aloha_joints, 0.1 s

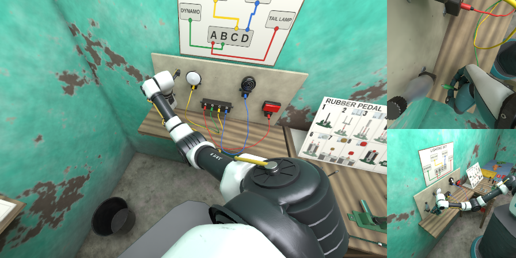R joints 46 9 67 0 -94 156, 651 -354 103, 77 9 -63, -57 -35 -74, 1, tips 18 34 106, 19 56 108, 7 45 63, -10 43 56, -22 42 51. Torso joints 342. Base. Head -41 48. Camera 71 -55 639, 48 -43 -76, -65 -76 2
[0.802, 0.159, 1.164, -0.002, -1.644, 2.726, 0.01, 0.018, 0.034, 0.106, 0.019, 0.056, 0.108, 0.007, 0.045, 0.063, -0.010, 0.043, 0.056, -0.022, 0.042, 0.051, 0.342, 0.000, 0.000, 0.000, -0.709, 0.839]

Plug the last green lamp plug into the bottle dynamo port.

[0.817, 0.168, 1.132, 0.005, -1.626, 2.720, 0.00, 0.019, 0.039, 0.104, 0.020, 0.052, 0.106, 0.007, 0.045, 0.063, -0.010, 0.042, 0.056, -0.021, 0.041, 0.051, 0.342, 0.000, 0.000, 0.000, -0.709, 0.838]
